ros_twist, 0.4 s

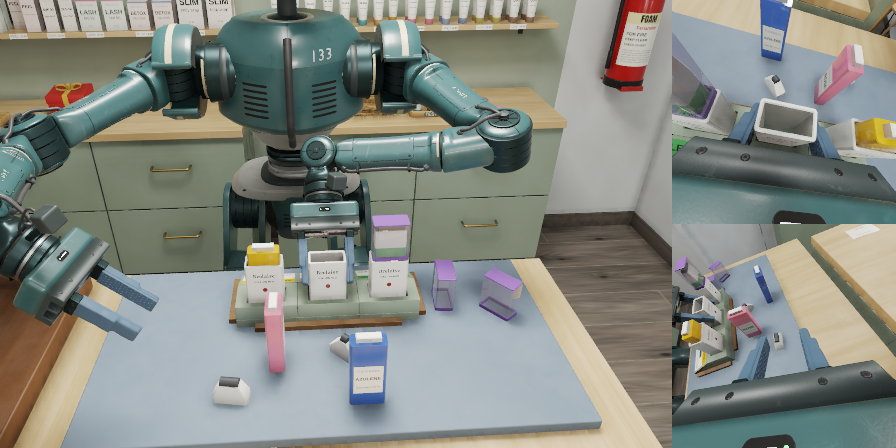R 625 -182 197, 13 81 -58, 99 -17 0, 43. L 434 54 99, 75 1 -66, 1 -100 0, 60. Base. Camera 1153 27 640, -85 5 -52, 6 100 0

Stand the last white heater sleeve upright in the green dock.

right_twist: {linear: {x: 0.000, y: 0.000, z: 0.000}, angular: {x: 0.00, y: 0.00, z: 0.00}}
right_gripper: {position: 0.043}
left_twist: {linear: {x: 0.000, y: 0.000, z: -0.007}, angular: {x: 0.00, y: 0.00, z: 0.00}}
left_gripper: {position: 0.056}
cmd_vel: {linear: {x: 0.000, y: 0.000}, angular: {z: 0.000}}
